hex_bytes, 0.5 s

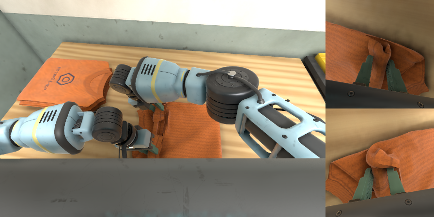R -20 528 341, 49 87 5, 87 -48 -9, 27. L -41 529 163, 47 88 -5, -88 47 10, 27. Base. Head 0 57. Camera 570, 0 84 54, 100 0 0

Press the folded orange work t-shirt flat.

8038527D0A6F7798378007FA7AB7C35918017F3800800800800800800
